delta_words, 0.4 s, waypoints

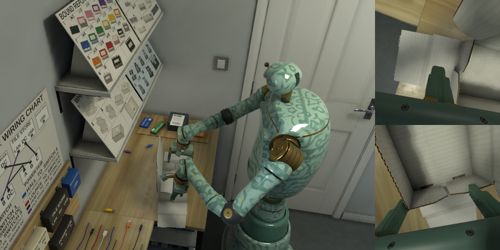R 17 1301 1366, -12 99 1, -99 -12 5, 103. L -8 1273 1094, -26 96 -1, 2 1 100, 0. Base. Camera 1375, 3 61 79, 100 -5 0

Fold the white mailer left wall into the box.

R right 3 down 11 near 1 tipright 2 close 2 L right 2 down 40 near 96 tipaway 0 B500500500
